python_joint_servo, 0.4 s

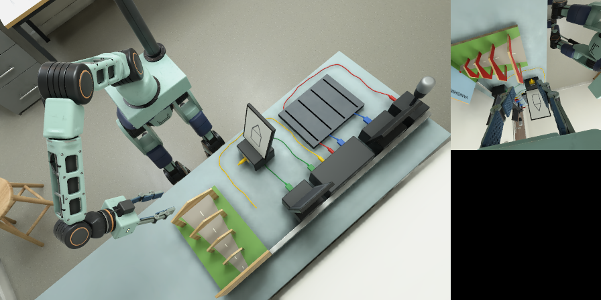R joints 28 37 -17 91 37 86 -148, 444 -172 263, 0 62 -78, -100 -1 0, 57. Torso joints 416. Base. Camera 830 -12 1185, -39 10 -92, 61 77 -18
arm.servo_j([0.486, 0.643, -0.298, 1.582, 0.639, 1.499, -2.584])
arm.gripper.move(0.057)
torso.move(0.416)
base.move(0.000, 0.000, 0.000)

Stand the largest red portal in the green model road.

arm.servo_j([0.506, 0.596, -0.316, 1.632, 0.619, 1.525, -2.615])
arm.gripper.move(0.104)
torso.move(0.417)
